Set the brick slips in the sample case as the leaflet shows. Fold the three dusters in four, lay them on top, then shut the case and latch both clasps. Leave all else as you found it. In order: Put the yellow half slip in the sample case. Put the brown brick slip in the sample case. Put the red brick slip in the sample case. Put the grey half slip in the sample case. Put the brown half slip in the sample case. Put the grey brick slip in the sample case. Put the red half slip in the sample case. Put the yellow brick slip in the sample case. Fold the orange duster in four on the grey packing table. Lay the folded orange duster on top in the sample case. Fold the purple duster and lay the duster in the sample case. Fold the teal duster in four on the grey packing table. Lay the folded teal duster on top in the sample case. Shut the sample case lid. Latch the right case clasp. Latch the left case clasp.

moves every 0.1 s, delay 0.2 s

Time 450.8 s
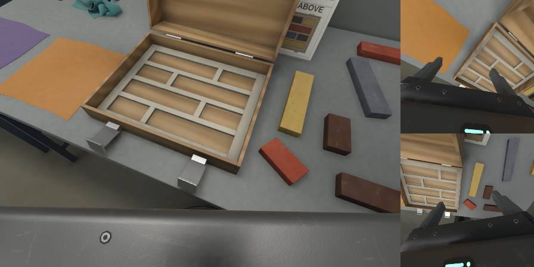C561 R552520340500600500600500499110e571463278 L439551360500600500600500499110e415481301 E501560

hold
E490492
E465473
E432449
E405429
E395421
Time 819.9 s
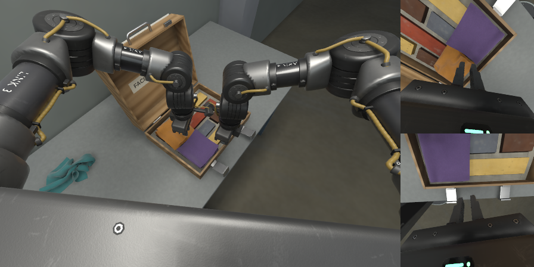C561 R522658332501600505545495589016e576563323 L485657340501600505474505403014e430562336 E506560

B500500517
L499500500 B500500528
L497500500 B500500537
R498499500 B500500544
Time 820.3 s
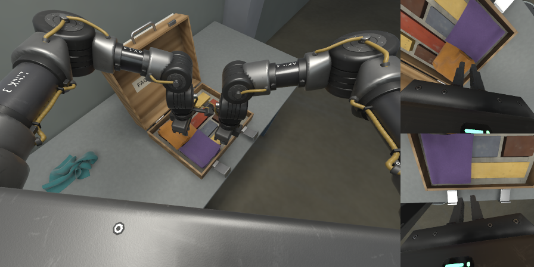C561 R521658332501600505545495589016e576563322 L485657340501600505474505403014e431562336 E506560

B500500552
R499500500 B500500559
B500500565
B500500571
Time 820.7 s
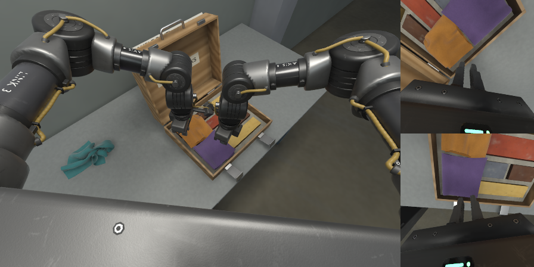C561 R521658332501600505545495589016e578563321 L484658340501600505474505403014e432561337 E506560

L499500499 B500500576
B500500578
R499499499 B500500581
B500500582
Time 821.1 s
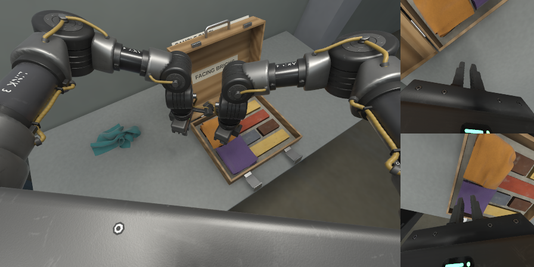C561 R521658332501600505545495589016e578563321 L484658340501600505474505403014e433561337 E506560

B500500582
B500500582
B500500580
R500500500 B500500577
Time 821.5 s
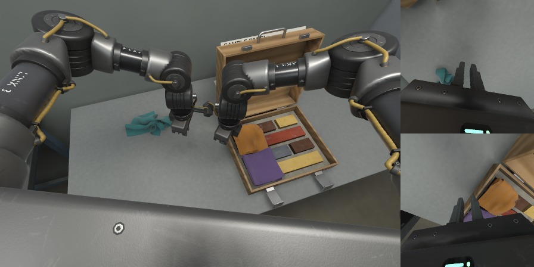C561 R521658332501600505545495589016e575563323 L484658340501600505474505403014e430562335 E506560

B500500572
B500500567
B500500561
B500500553
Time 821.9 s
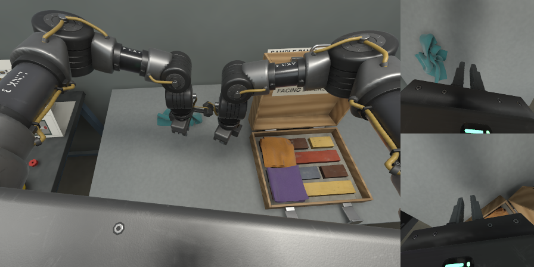C561 R521658332501600505545495589016e578563321 L485658340501600505474505403014e433562337 E506560

B500500547
B500500539
L501500500 B500500531
R502500499 B500500521
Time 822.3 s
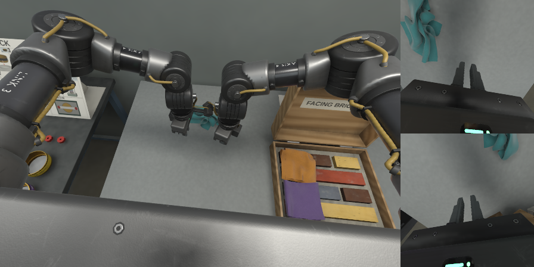C561 R521658332501600505545495589016e575563323 L485658340501600505474505403014e430562335 E506560

L502500500 B500500511
hold
R502500500 L502499500
hold
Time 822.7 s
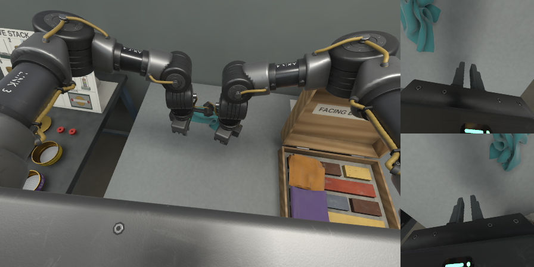C561 R522658332501600505545495589016e576563323 L485658340501600505474505403014e430562336 E506560

hold
hold
hold
E497495
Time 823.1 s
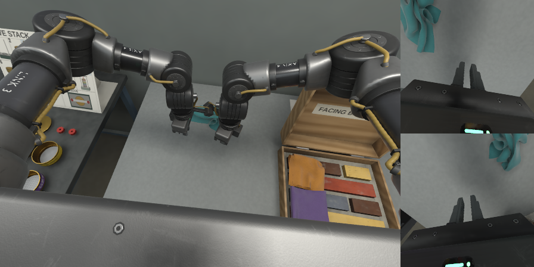C561 R522658332501600505545495589016e575563323 L485657340501600505474505403014e430562336 E506560

E493488
E492487
hold
hold
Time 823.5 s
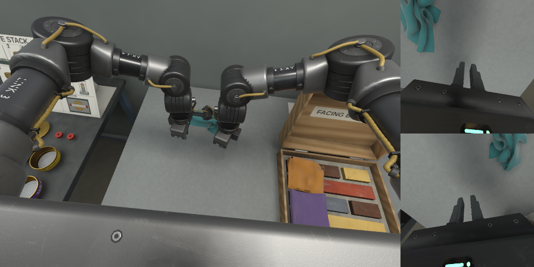C559 R520658332501600505543495590016e574564324 L483658339501600505476505403014e428562334 E505559

hold
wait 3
R500500500 L500500501
R499501504 L500502505
R498503509501501500497 L500503510501499499500
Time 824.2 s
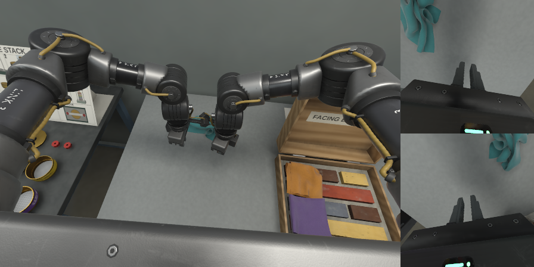C558 R519659331501600505542495591016e573564325 L482658339501600505477505403014e427562333 E504557

R497506514502501501500 L500506516502499499500
R496509519503502501500 L500509521502499498497
R495513524504502501500 L501513527502498498500
R494516527504502501497 L501515532503498497497
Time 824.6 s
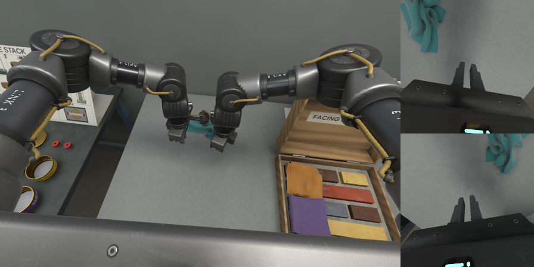C558 R518660336500600507543494590013e572565325 L482660344502600506478507403014e427563333 E504557

R494518528505502502500 L501518534504498497500
R494519528505502502500 L500520533504498498500
R495520527505502502500 L501521531503497498500
R495521526505502501497 L501522530503497497497
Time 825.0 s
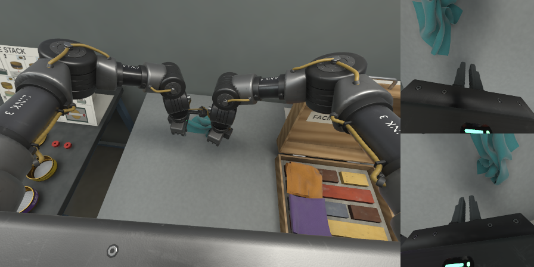C558 R515667347498599512546490588010e569569324 L482667357505599510481511402010e428568332 E504557

R496523525505502501500 L501523530504498497500
R495524524505502502495 L500524528504498497495
R496524521504502502500e485515495 L500524525504498498500
R497523518504502501500 L501523522503498498500
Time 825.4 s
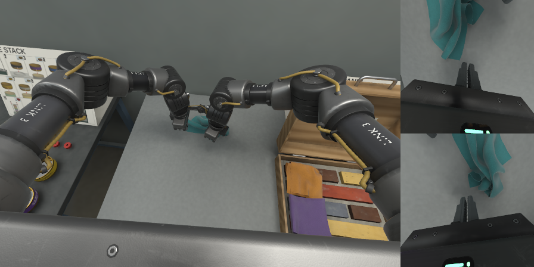C558 R513675356497598518548486586004e563576322 L482675368508599514485515402004e432574330 E504557

R498521514503501501500 L501521517502498498500
R499520511 L501520513
R500517507502500500500 L501518508
R501514504 L501515505501500500500
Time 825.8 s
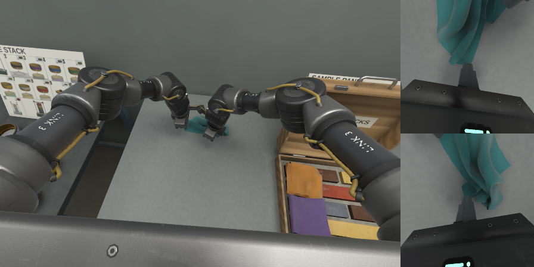C558 R512685364496597522551483584000e557582320 L482685377510598518488519403000e440582328 E504557

R500511503 L501511503
R500508502 L501508501
R500505500
L500501500
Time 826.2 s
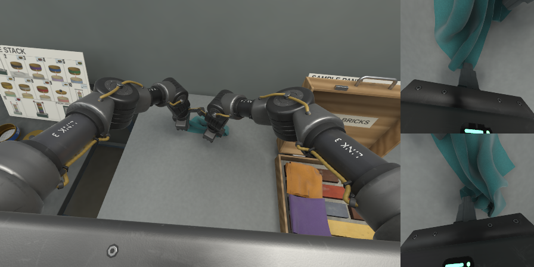C558 R512691366496597524551482584000e553587317 L482691380510598518488519403000e446587325 E504557

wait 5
L500500500
R500500500
L500501500
R500501500
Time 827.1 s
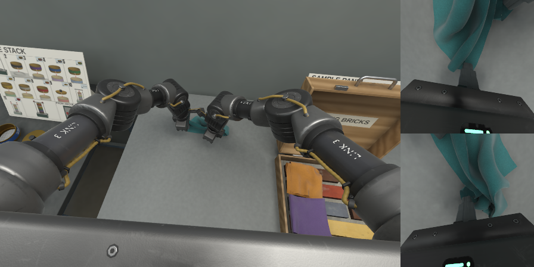C558 R512692366496597524551481584000e552588317 L482692380510598519488520403000e447588325 E504557

L501502500
hold
L500502500
R500500500
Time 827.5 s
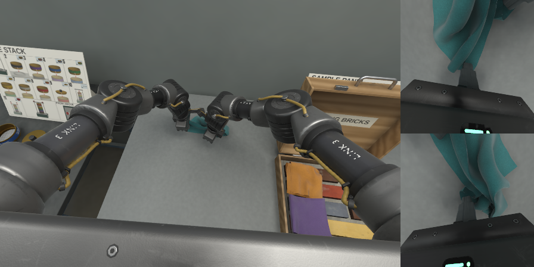C558 R512693367496597524551481584000e552588317 L483693380510598518488520403000e448589324 E504557

R500501499 L499501499
R501501498500499500500 L498501498
R503501496500498500500 L496502496
R504500495499496500500 L494502494
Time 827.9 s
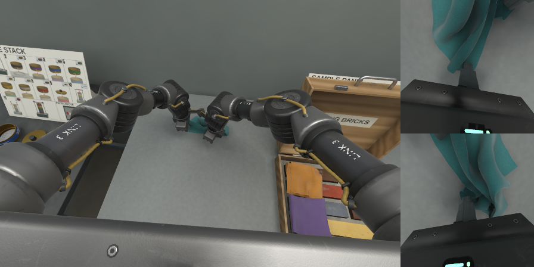C558 R512693366496597524551481584000e552588317 L482693380510598519488520403000e448589324 E504557

R506501493499495499500 L492502492
R506502491500495499500 L490503490
R507502490500495499500 L489503488
R507502489500494498500 L489504487
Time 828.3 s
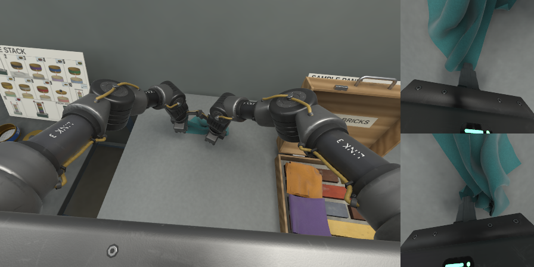C558 R514693364495597523546482587000e555588317 L480693378510598519488520403000e443589325 E504557

R507503489500494498500 L490504487
R506504489499494499500 L490505487
R506504489499495499500 L490505486
R505504488499495499500 L490505486
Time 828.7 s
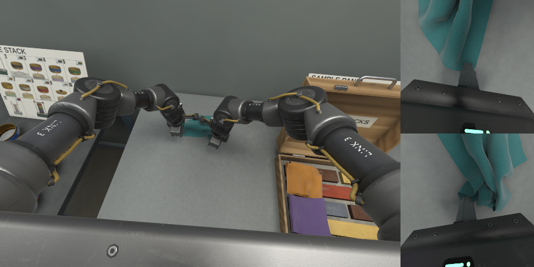C558 R517693360495597523538480590000e560587319 L476693373510598519488520403000e434588326 E504557

R505504488499496499500 L491505486
R505505488499496499500 L492506485
R505505488500495499500 L492506484
R504505487499495499500 L492506484
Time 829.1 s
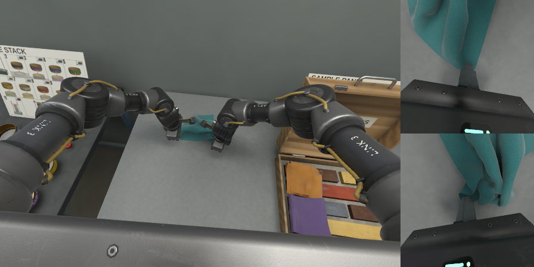C558 R518693356495597522532480593000e564586319 L473693368510598519488521403000e427587326 E504557

R504505487499496499500 L492506484
R504505487499496499500 L492506484
R504505487499496499500 L492506484
R504505488499496499500 L493506484
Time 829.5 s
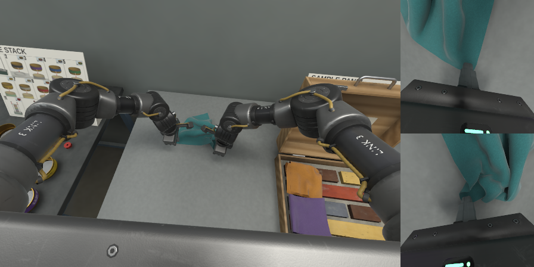C558 R520693351495597522526480595000e567586319 L471693362510598520488521403000e421587325 E504557

R503505488499497499500 L493506484
R502505487499497499500 L493506484
R502505487499497499500 L493506483
R502505487499497499500 L494506483
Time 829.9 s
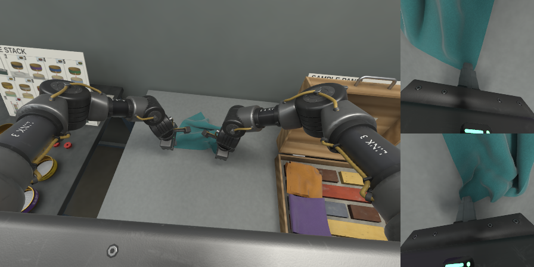C558 R521693346495598522521480596000e570585319 L468693357510598520488521403000e416587324 E504557

R502505487499497500500 L494506483
R502505487499497500500 L494506483
R502505488 L495506484
R501505489499498499500 L496506486
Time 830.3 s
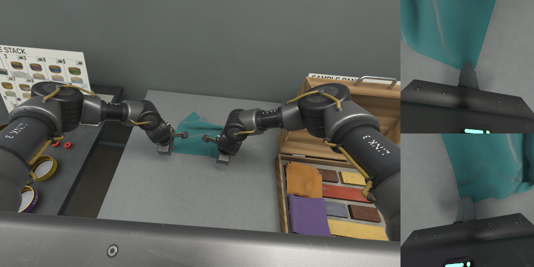C558 R522693342495598521516480597000e572585319 L466693351510598520488521403000e412588323 E504557

R500504491 L497506488
R500504493 L497506491
R500504496500499500500 L498505493
hold
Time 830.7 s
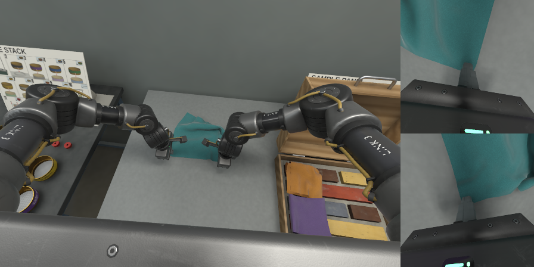C558 R522693338495598521514480597000e573585319 L465693346510598519488521403000e409588322 E504557

hold
hold
R501502499498500500500 L499503498498500501500
R501499499496501499510 L499500499497500501510
R501497502494501499508 L499498500495500502508
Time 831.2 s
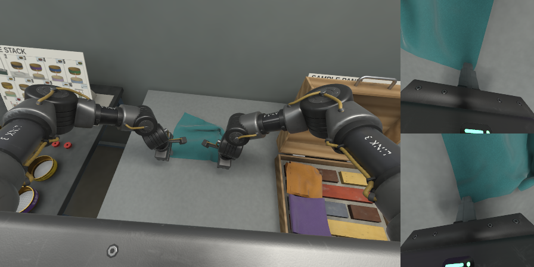C558 R522693337495598521513480597000e573585319 L465693345510598519488520403000e408589321 E504557

R500495504493500499521 L500496502494500503521
R499496506493500498500 L501496503493500503500
R498497508493500498530 L502497505493500504530
R497499509493500498500 L503499505493500504500
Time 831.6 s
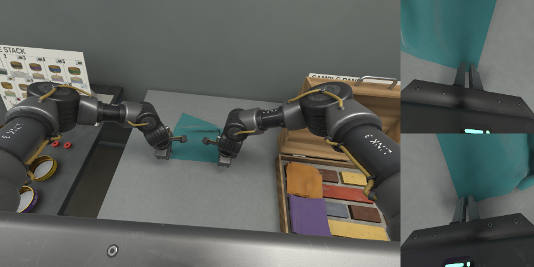C558 R522692337496599514513487598006e573584319 L465692344508599513488514402006e411587322 E504557

R497500509493500499511 L503500505494500504509
R497503506494500499500 L502502504495500503500
R498505503496500499500 L501505502496500502500
R499506501497500499500 L500506501498500502500
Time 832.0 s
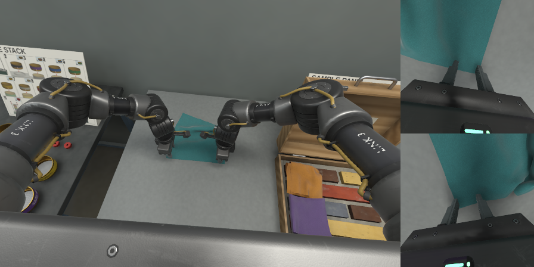C558 R521691341498600504513496599041e566583320 L466692346503600504487504401040e418586325 E504557

R499505501498500499500 L500505500499500501500
hold
hold
hold
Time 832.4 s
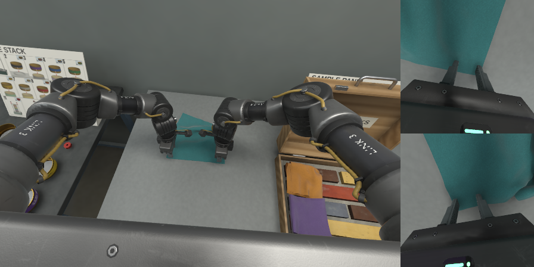C558 R520693342500600499513501599041e562585319 L466694347500600500487500401040e422587325 E504557

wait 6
R500502500 L500502500
hold
hold
R500503500 L500503500
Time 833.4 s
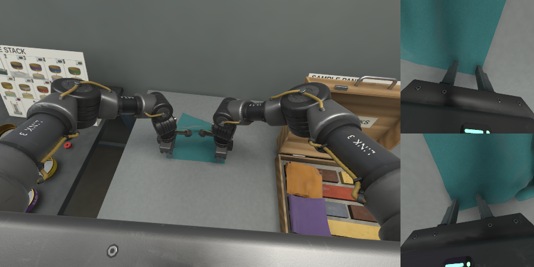C558 R520694342500600499513501599041e561585319 L466694347500600500487500401040e422587325 E504557

hold
R500503500500500500495 L500503500499500500496
hold
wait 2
R500502500499500500496 L500503500500500500496
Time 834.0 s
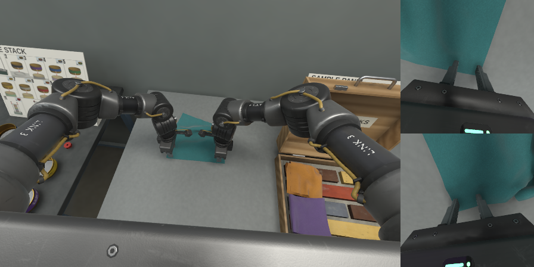C558 R520694342500600500513500599040e561585319 L466694347500600499487499401040e423587325 E504557

hold
R500503500499500500496 L499502499500500500495
hold
R500503499500500500496 L500503500499500500496
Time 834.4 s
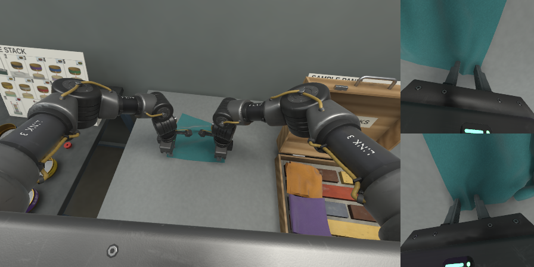C558 R520694342500600499513501599032e561585319 L466694347500600500487500401033e423587325 E504557

hold
R500502499499500500495 L500503500500500500496
hold
R500503500500500500496 L500502500500500500496
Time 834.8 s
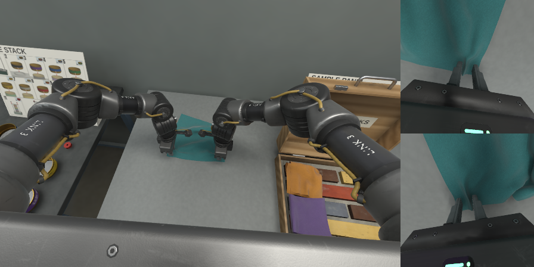C558 R520694342500600500513500599024e561585319 L466694347500600499487499401024e423587325 E504557

L500503500
R500503500500500501496 L500503500500500500495
hold
R501502500499500500497 L500503500499500500497
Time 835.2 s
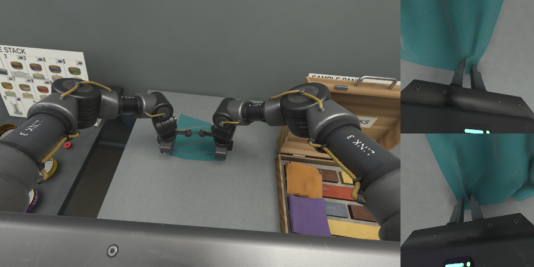C558 R520694342501600500513500599016e561585319 L466694347500600500487500401017e423587325 E504557

R501503500
R500503500500500500497
L500503499500500500500
R500503500500500500506
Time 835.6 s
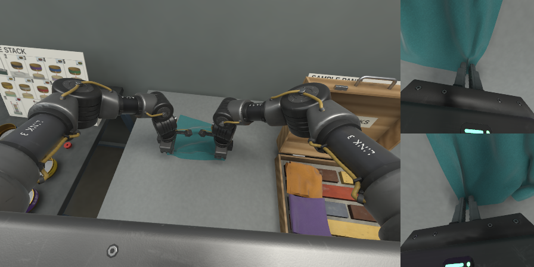C558 R520694342500600499513501599009e561585319 L466694347500600499487499401009e423587325 E504557

hold
R500502500
hold
hold
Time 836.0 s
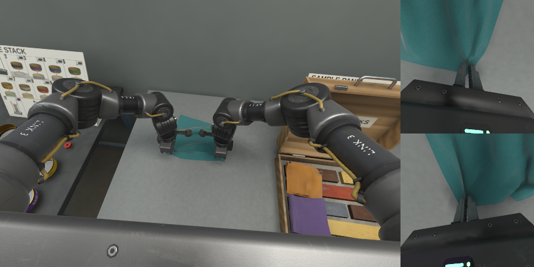C558 R520694342500600500513500599008e561585319 L466694347500600500487500401009e423587325 E504557

R500503500
hold
hold
R500502500
hold
hold
R500503500
hold
hold
R500502500
hold
hold
R500503500
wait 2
R500502500
hold
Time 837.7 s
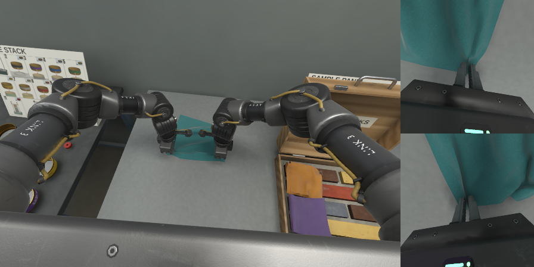C558 R520694342500600499513500599008e561585319 L466694347500600500487500401009e423587325 E504557

hold
R500503500
hold
hold
R500502500
hold
hold
R500503500
hold
hold
R500502500
hold
hold
R500503500
hold
hold
R500502500
hold
hold
R500503500
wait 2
R500502500
hold
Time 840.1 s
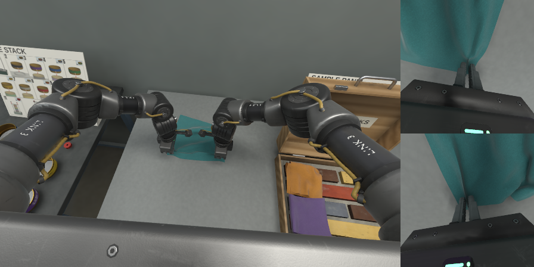C558 R520694342500600500513500599008e561585319 L466694347500600500487500401009e423587325 E504557

R501503500499500500497 L500503500500500500497
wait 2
R500502499500500500504 L499503499499500500504
R500502499500500500495 L499503499499500500495
R500503500
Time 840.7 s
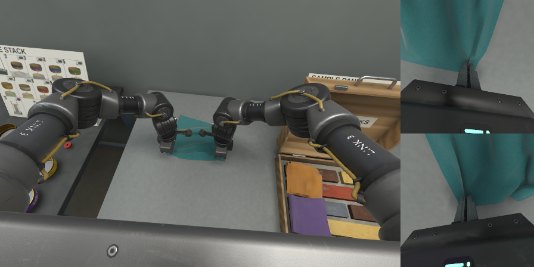C558 R520694342500600499513501599003e561585319 L466694348500600500487500401003e423587325 E504557

hold
L500503500500500500500
hold
R500502500
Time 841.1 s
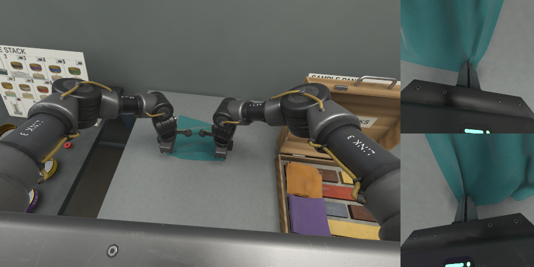C558 R520694342500600499513501599002e561585319 L466694347500600499487499401002e423587325 E504557

hold
R500503500
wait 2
R500498501 L500499501
R501493502500499500500 L500494502500499500500
R501486505 L500486505
R501480506500499500500 L501479506501499500500
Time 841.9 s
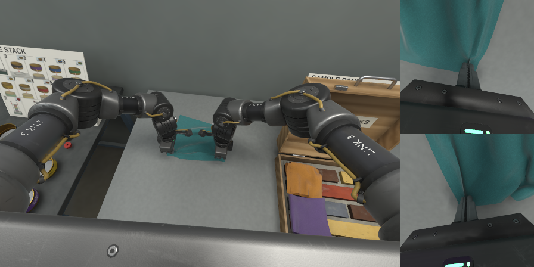C558 R520693342500600499513501599002e561585319 L466694347500600499487499401002e423587325 E504557

R501473507 L501473508
R501469508500499500500 L501469510500499500500
R501468511 L501468512
R502469513 L502468513
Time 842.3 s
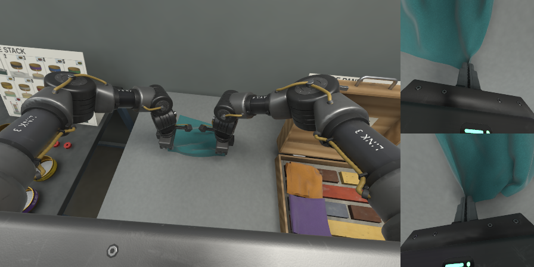C558 R521686344500600499512501599002e564580321 L466686349500600500488500401002e421583327 E504557

R502468514 L501469514
R502468514e503475505 L502468515
R502469514e502475504 L502468515
R502469514e500477504 L501469515
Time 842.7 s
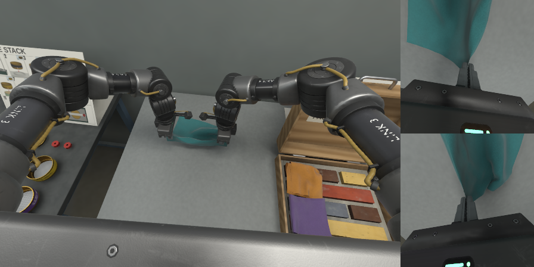C558 R521673349500600499511501599002e566571323 L467673355500600500489500401002e420574329 E504557

R502469514e500480503 L501470515
R503469514500501500500e500477503 L502469515500501500500
R502469514e500479502 L503468515e506473504
R503469514e500479502 L503468514e509469504
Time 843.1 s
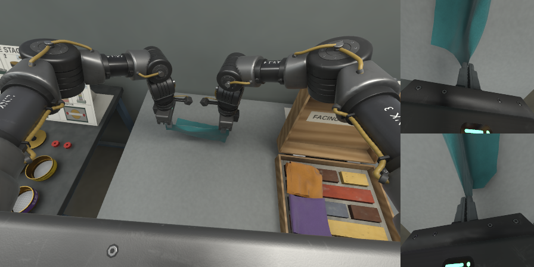C558 R522659355500600499511501599002e567561325 L467660361500600500489500401002e421566331 E504557

R502468514 L502468514e509468504
R502469513 L501469514e509469503
R501472512 L501472513e508473502
R502475511 L501475511
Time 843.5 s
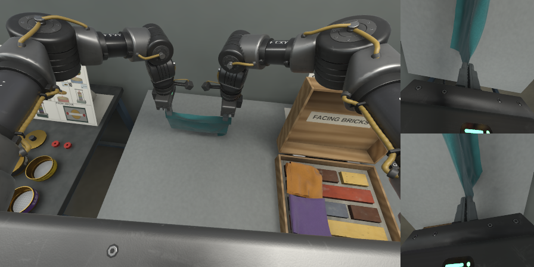C558 R523647361500600499512501599002e566552326 L468647367500600500488500401002e424554333 E504557

R502480508500501500500 L501480509
R501482508 L502482508
R501488505 L501488505500501500500
R501491504 L501491504e503492500
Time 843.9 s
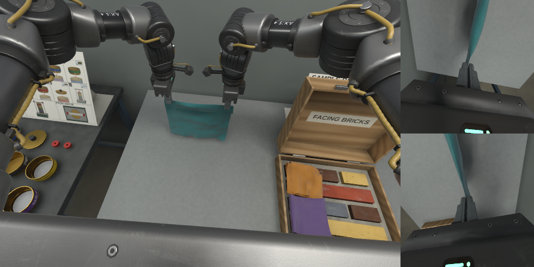C558 R524636365500600500512500599002e565545326 L468636372500600500488500401002e427545333 E504557

R501495502 L500495503e502493500
Le501497500
hold
hold
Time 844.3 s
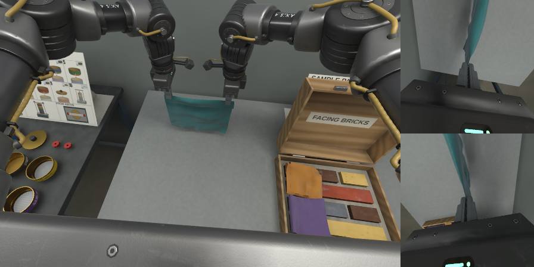C558 R524633367500600500513500599002e564543326 L469633374500600500487500401002e428542333 E504557

hold
hold
hold
hold
